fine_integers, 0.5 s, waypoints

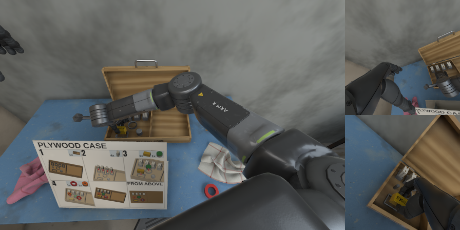R 521 72 78, -9 3 -100, 94 -33 -10, 21, tips 15 27 124, 24 63 125, 6 63 125, -10 43 56, -22 42 51. L 456 197 496, 0 0 -100, -100 0 0, 96, tips 15 12 123, 21 -106 124, 4 -106 125, -13 -107 122, -28 -104 102. Base. Head -22 50. Camera 70 -26 649, 59 -24 -77, -37 -93 1
52097,7183,7810,-25016,-17635,831,2115,1530,2731,12399,2390,6350,12500,627,6341,12491,-1001,4281,5585,-2182,4171,5108,45601,19674,49578,22187,-22175,19,9600,1506,1200,12308,2108,-10565,12424,399,-10619,12530,-1253,-10691,12154,-2813,-10437,10222,0,0,0,-3837,8719

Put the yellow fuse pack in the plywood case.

52108,7664,6605,-25017,-17643,778,628,1640,4265,11984,2269,5511,12230,558,5603,12232,-1014,4309,5566,-2115,4083,5178,45600,19659,49516,22185,-22175,-3,9600,1506,1200,12308,2108,-10564,12424,399,-10618,12530,-1253,-10691,12154,-2813,-10436,10222,3,-1,0,-3835,8719
